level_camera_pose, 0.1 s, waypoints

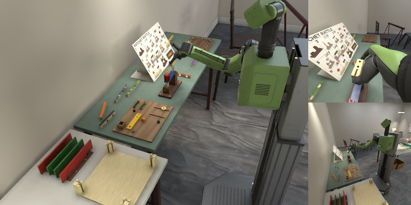R 80 932 1657, -52 82 24, 42 0 91, 40, tips 15 9 124, 15 85 126, 7 45 63, -11 43 55. Base. Camera 1131, -3 61 79, 100 5 0
R520733664448582524542500591040t500500500i500500500m500500500r500500500 B500500500

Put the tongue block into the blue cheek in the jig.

R520734664449582524542500591025t501511499i501490500m500499500
